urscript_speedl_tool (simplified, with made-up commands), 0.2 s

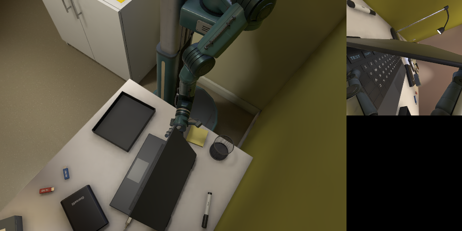R 60 870 288, -21 7 -98, -36 -93 1, 106, tips 0 -83 108, 10 91 103, -10 88 106. Camera 976, 5 90 44, 100 -6 0

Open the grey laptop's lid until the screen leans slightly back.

speedl(in_tool([0.058, -0.002, 0.012, 0.19, 0.30, -0.61]), a=5)
rq_move(0)
set_thumb([0.000, -0.008, -0.014])
set_index([0.000, 0.000, 0.000])
set_middle([0.000, 0.000, 0.000])
